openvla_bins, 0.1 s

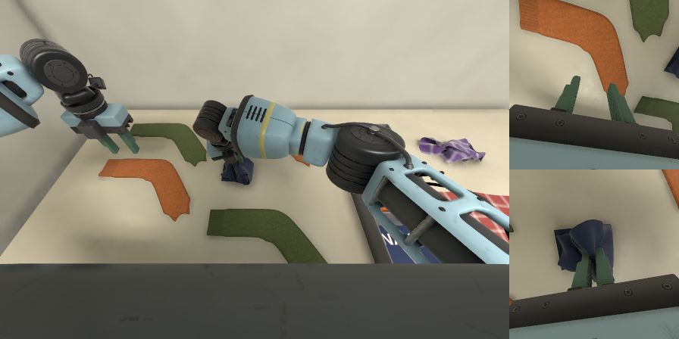R -54 -28 611, 20 39 90, 97 -21 -12, 8. L -343 -56 489, 0 58 81, 100 0 1, 43. Base. Head 0 54. Camera 1347, 0 -59 -81

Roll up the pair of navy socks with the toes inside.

124 130 130 129 129 122 9 128 128 128 128 128 128 100 128 128 128 128 128
